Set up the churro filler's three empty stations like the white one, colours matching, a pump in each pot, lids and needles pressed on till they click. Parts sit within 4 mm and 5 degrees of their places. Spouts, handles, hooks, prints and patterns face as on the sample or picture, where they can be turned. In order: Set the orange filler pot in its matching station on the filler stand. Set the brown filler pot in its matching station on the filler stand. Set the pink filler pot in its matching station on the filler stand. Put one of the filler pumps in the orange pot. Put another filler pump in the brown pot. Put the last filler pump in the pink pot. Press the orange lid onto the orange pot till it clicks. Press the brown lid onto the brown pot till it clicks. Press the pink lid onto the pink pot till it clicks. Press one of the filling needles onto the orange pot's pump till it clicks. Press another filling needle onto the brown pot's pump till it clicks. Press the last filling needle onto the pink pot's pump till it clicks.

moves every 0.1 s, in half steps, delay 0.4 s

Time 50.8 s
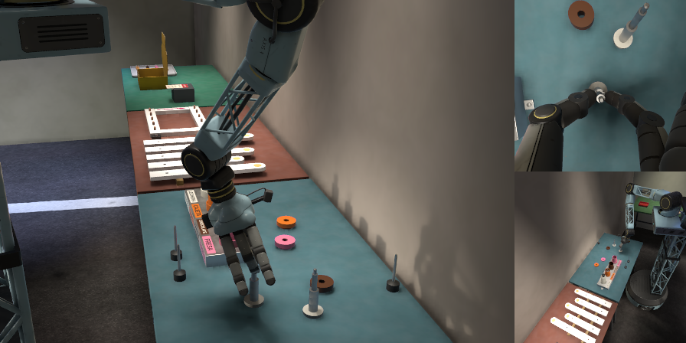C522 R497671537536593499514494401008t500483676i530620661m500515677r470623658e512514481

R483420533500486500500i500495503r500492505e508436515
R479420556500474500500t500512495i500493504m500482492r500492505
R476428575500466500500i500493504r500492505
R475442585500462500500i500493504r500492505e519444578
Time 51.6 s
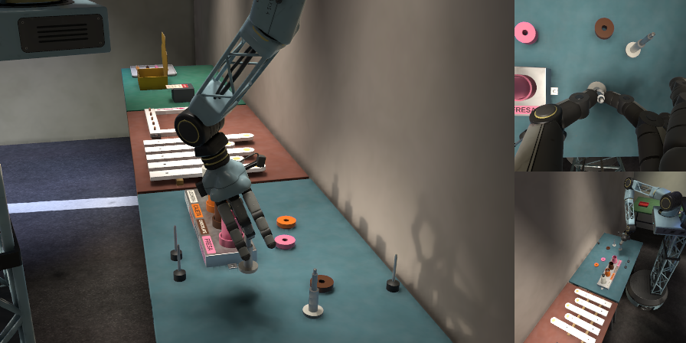C522 R492649552536593508536494407007t500485675i530603672m500515677r470604672e517495493

R479462580500458500500i500499500e499450579
R479462580502460500500
R479462582502460500500i500499500r500499500
R478464589500460500500i500497501e488444587
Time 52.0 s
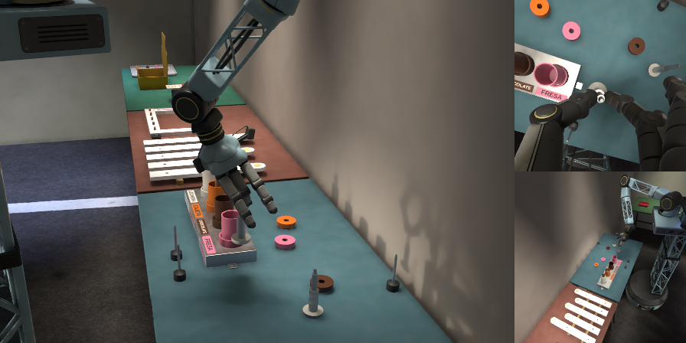C522 R487641569532593517561494421007t500485675i530598675m500515677r470597676e518486510

R475468595500460500500e484450590
R475486597500464500500r500498500e483470594
R478504589500470500500e484490590
R482520566500482502500e492514562
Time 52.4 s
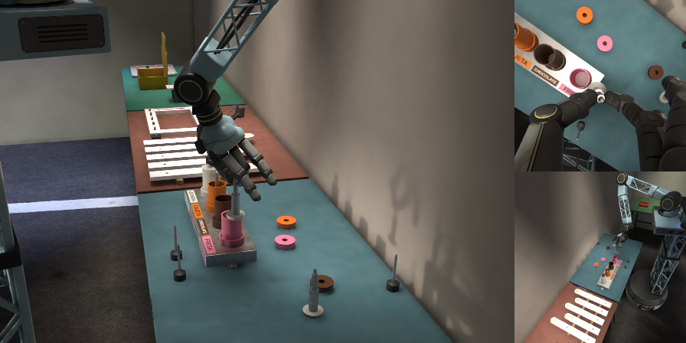C522 R483634584527593525579494439007t500485675i530597675m500515677r470596676e517475527

R488526540
R494518515
R498506502
hold
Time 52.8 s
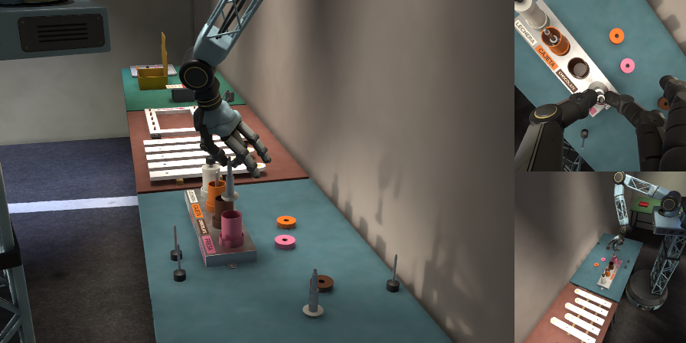C522 R478633605520593531591493460007t500485675i530595676m500515677r470594676e514472545

hold
R494500515500500498500
R489502534
R485504555500500498500e487510555
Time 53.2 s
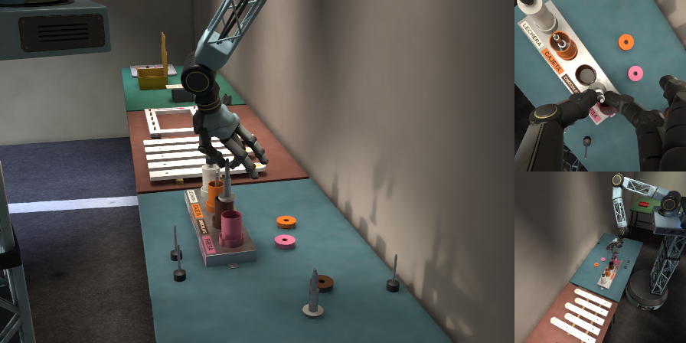C522 R477636607520593531591494460007t500485675i530595676m500515677r470594676e514475547

R484510561499500496500e486514561
R485518545e490524548
R492524526
R497524509
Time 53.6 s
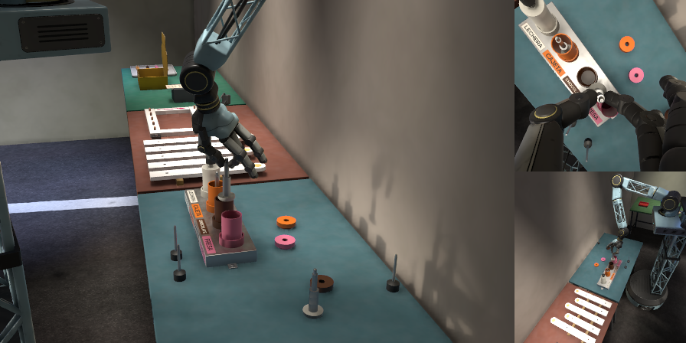C522 R475636613521593531591493460007t500485675i530595676m500515677r470594676e513476553

R500522500
R500528498
R500538500e504542501
R500548500e506552499
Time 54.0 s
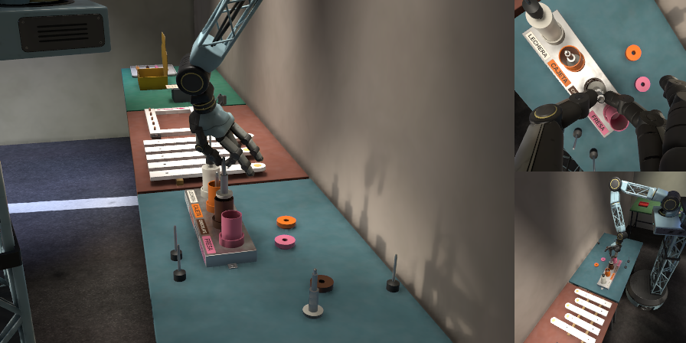C522 R473640620522593531591492460007t500485675i530595676m500515677r470594676e511481561

R500554500e506556499
R500556498e504558499
R500554498e502556500
R500544500
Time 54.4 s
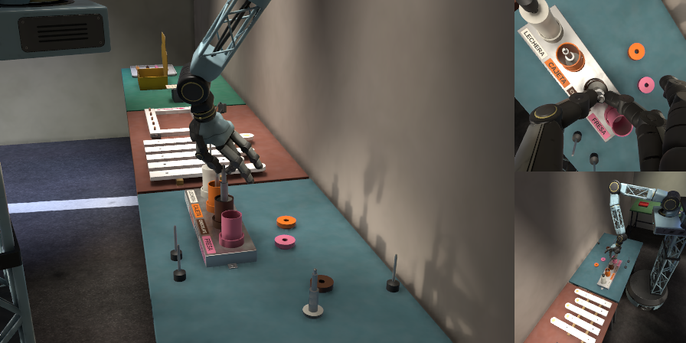C522 R474647620522593531591492460007t500485675i530595676m500515677r470594676e512489561

R498530500
R500514500
hold
R500504498
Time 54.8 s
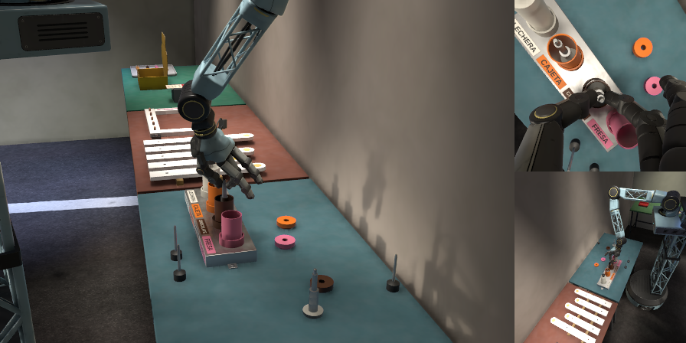C522 R474660620522593531591492460007t500485675i530595676m500515677r470594676e512500561

hold
Rt500508497m500486494
R500502498t500503499m500495498
R500500500t500499500m500500501
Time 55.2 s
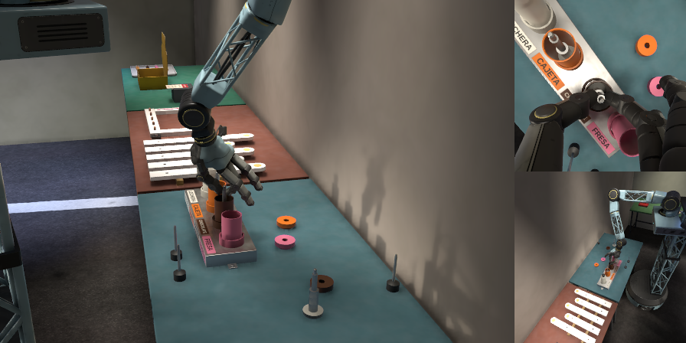C522 R474661620522592531591492460007t500485675i530595676m500515677r470594676e512502562

R500498500m500501500
Rt500499500
R500498498t500499500
R500496498t500496500i500504498m500503500r500504498
R499490496t500491500i500512494m500507500r500513494
R499484492t500488500i500517491m500510500r500516491
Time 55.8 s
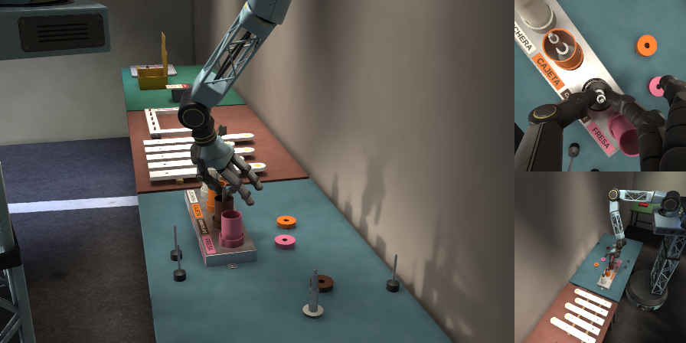C522 R474661620522593531591492460011t500483675i530595676m500517678r470594676e512501562

R503474479t500491500i500516490m500507500r500520488
R512470462500502500500i500516489r500518488e514472459
R530474436500508500500i500513490r500514490e521476430
R547484415500516500500i500510492e526484407
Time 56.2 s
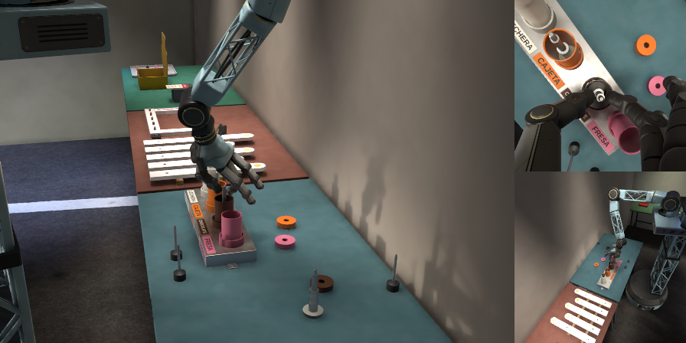C522 R473659619522593531591492460027t500474675i530608670m500524677r470607670e512500561

R557494404500526502500m500501501r500503497
R561500403502532500500r500502498
R560506405502538500500e516508396
R560506407500540500500e511510395
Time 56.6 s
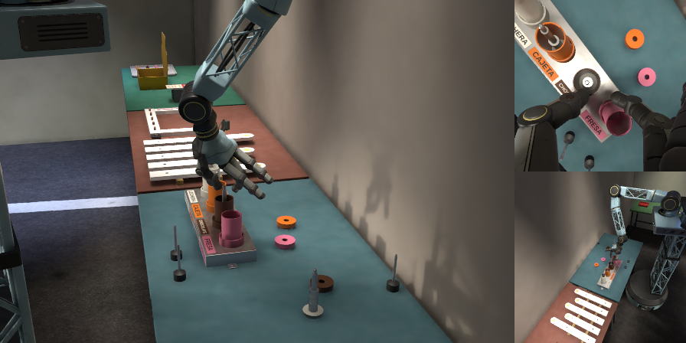C522 R480654605524593529588492453032t500471675i530623659m500526678r470623658e516495549

R558504410500540500500
R557504412500540500500
R555506416500540500500e499502417
R555506416500540500500e496502414
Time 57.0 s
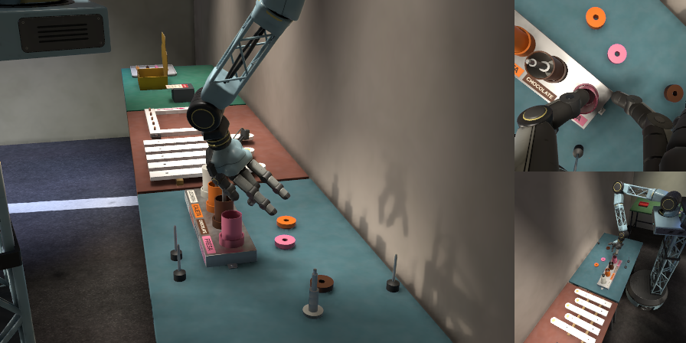C522 R491655588530592524575493434033t500471675i530624657m500527678r470624657e519495527

R555506414500540500500e494500422
R555504414500540500500e492492426
R557504414500540500500e489496429
R559504412500540500500e487494429
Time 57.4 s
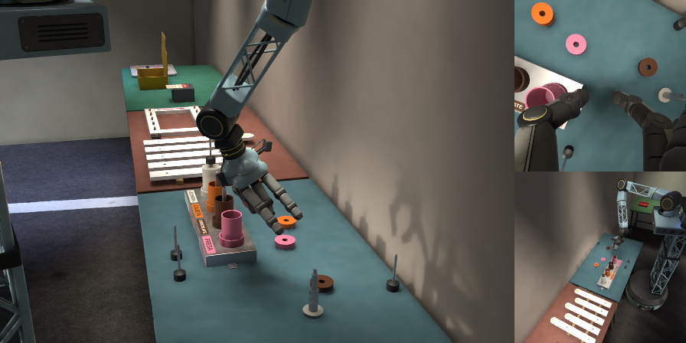C522 R504656567536592514550493414033t500471675i530624657m500527678r470624657e519496509

R562506407500538500500e485492432
R562510405500536500500e483494434
R561514411500530500500e485494442
R552518421500524500500e487502456
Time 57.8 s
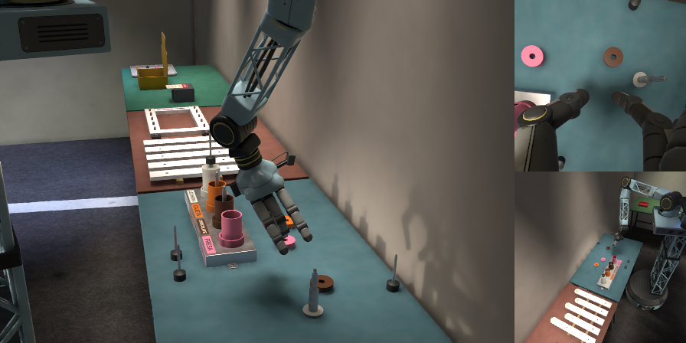C522 R516657549538593503524494403033t500471675i530624657m500527678r470624657e517494494

R539522441e491506467
R524526460500504500500
R511516480
hold
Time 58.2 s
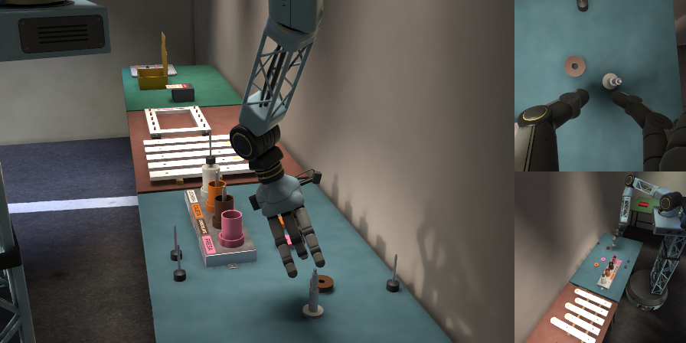C522 R528660531538593496504494400033t500471675i530624657m500527678r470624657e513493482

hold
hold
hold
R504510501t500502501m500496500
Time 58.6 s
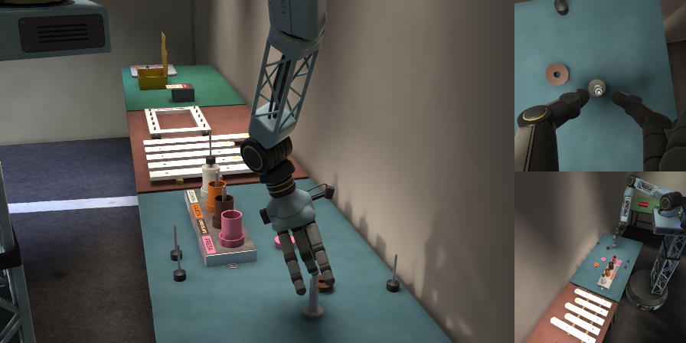C522 R530663527537593496504495400033t500471675i530624657m500527678r470624657e512495479

R506522501t500504501m500494500
R506530501
R506528499t500505500m500494500
R504524499t500506500m500494500
R500520500500502500500t500506500m500494500e500520500
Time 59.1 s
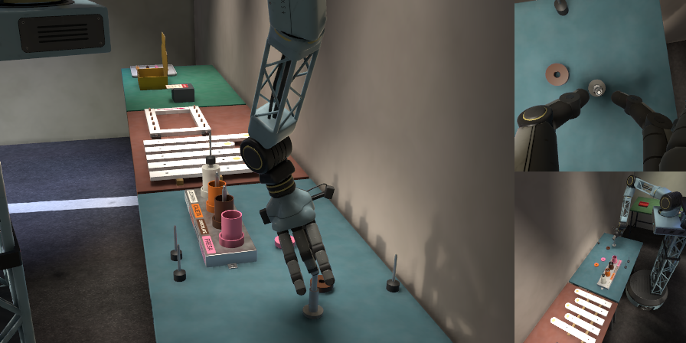C522 R530665527538593496504494400029t500472676i530624657m500524678r470624657e513497479

R498512500t500506500m500494500e501516496
Rt500506500m500494500e501506496
Rt500506500m500494500
Rt500502499m500497499
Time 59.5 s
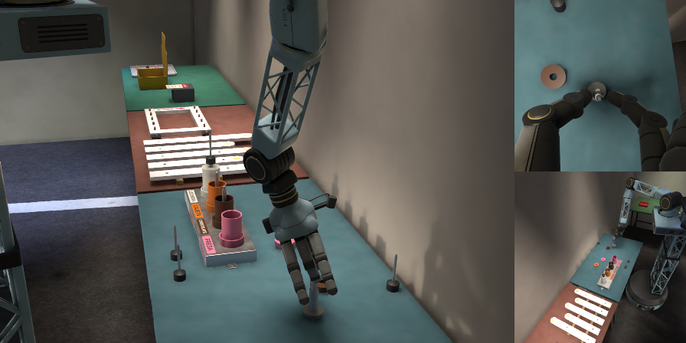C522 R531670527537593496503494400016t500478676i530624657m500518679r470624657e513502480

Rt500506497i500498502m500490495r500497502
Rt500510495i500493506m500482491r500493506
Rt500514494m500479490r500492506
Ri500492506r500492506
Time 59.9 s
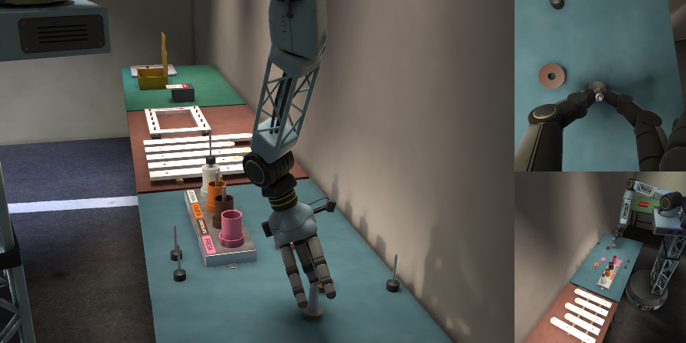C522 R531670527537593496503494400009t500482677i530624657m500514679r470624657e513503480

R498496500i500492506r500492506
R492486503i500492506r500492505
R484472511500498500500i500492505r500492505
R468458529500494500500i500492505r500492505
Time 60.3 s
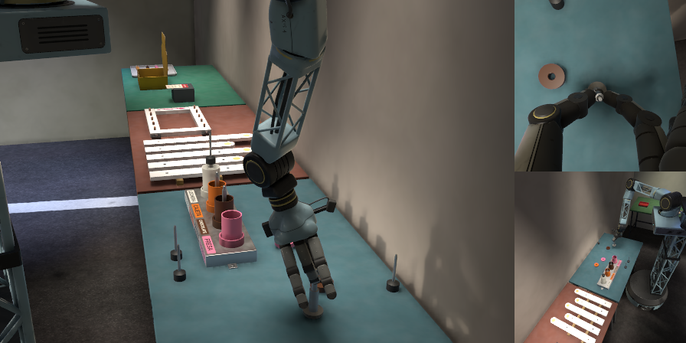C522 R531670527537593496503494400007t500483676i530618662m500513678r470617663e513503480

R453452550500488500500i500492505r500492504e505472519
R442450570500480500500i500492505r500492504e509470531
R437448577500472500500r500493504e511468543
R434450582500464500500e512468551
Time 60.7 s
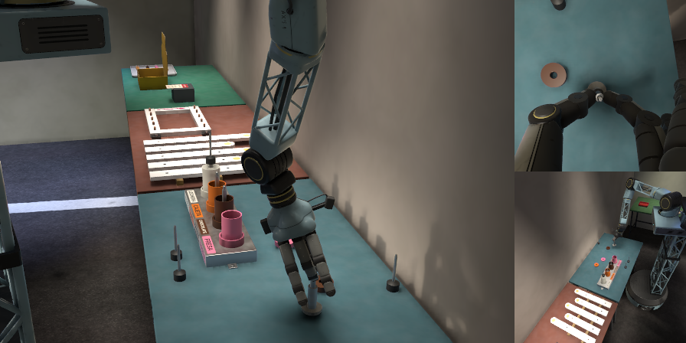C522 R528666530538593497505494400007t500483676i530607670m500513678r470607669e513499481

R434452583500460500500i500499500r500496503e511470555
R436452583500460500500r500496502e510470561
R436454583500460500500i500499500e509470565
R436452583500462500500i500497501e507468568
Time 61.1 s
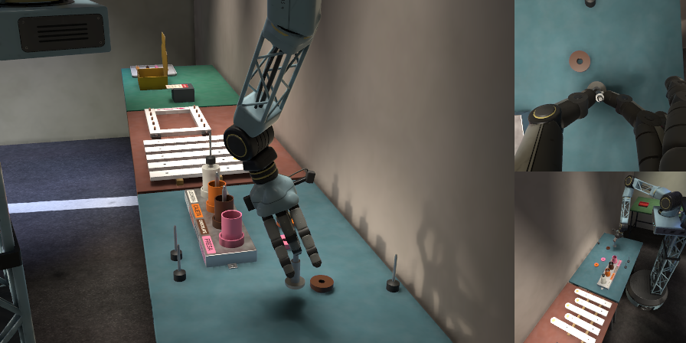C522 R515655545538593503523494403007t500483676i530600675m500513678r470599674e515492489

R436452581500464500500e506464572
R439454577500468500500i500496501e504464572
R445458572500474502500e499472569
R457468558500484502500
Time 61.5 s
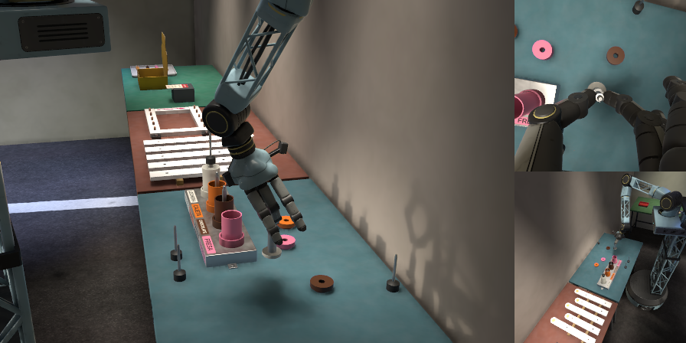C522 R502646563536592513549494413007t500483676i530598675m500513678r470595676e517486502

R470478539
R483488521
hold
hold
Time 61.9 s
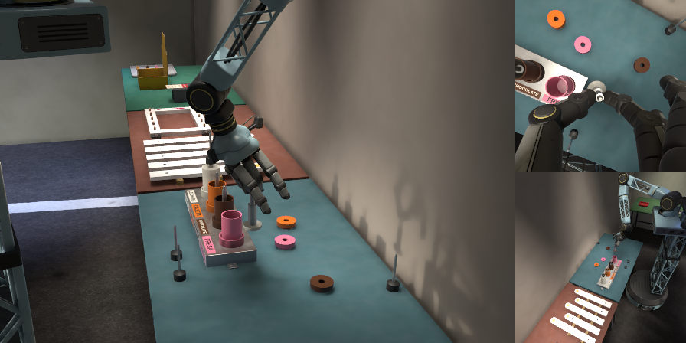C522 R491637577532593519564493424007t500483676i530594676m500513678r470595676e518480516

hold
R490500514
R477502532e502518528
R466502550502500498500
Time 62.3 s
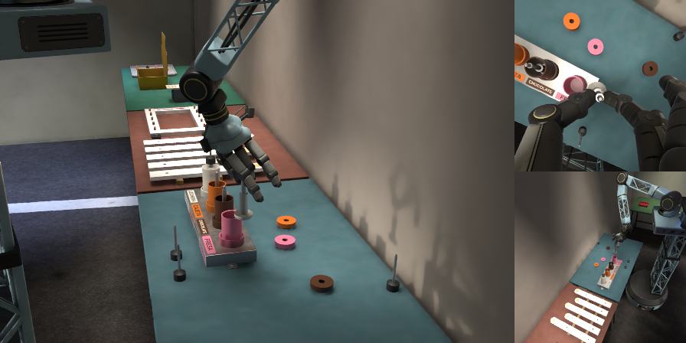C522 R489636580532593520565494424007t500483676i530594676m500513678r470595676e518479520

R460506555
R467514548e500538553
R477526534
R488526516
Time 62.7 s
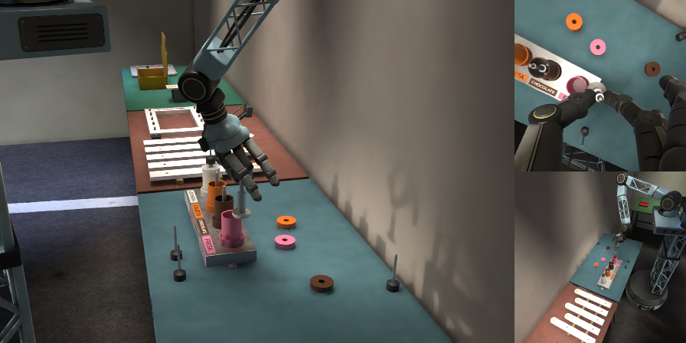C522 R485636585532592520565494424007t500483676i530594676m500513678r470595676e518482525

R494524503
R500528498
R500536500e502540498
R500548500e501554496
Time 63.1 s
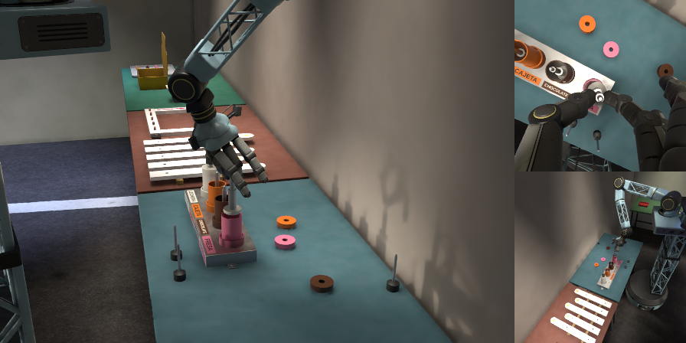C522 R480641593533592520565494424007t500483676i530594676m500513678r470595676e518490534

R500556500
R500560500
R498556500e497556505
R498546498e498546498
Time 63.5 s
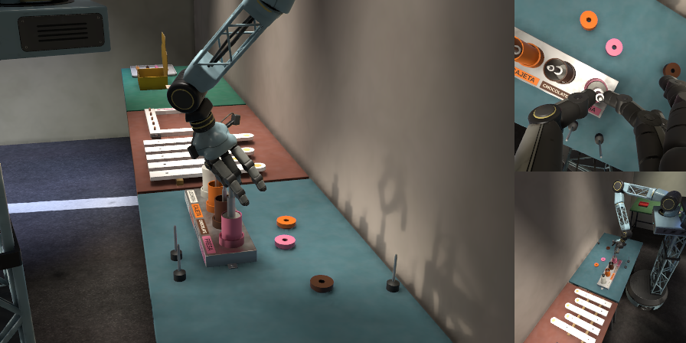C522 R480648593533592520565494424007t500483676i530594676m500513678r470595676e519497534

R500532498e498532498
R500514500
hold
hold
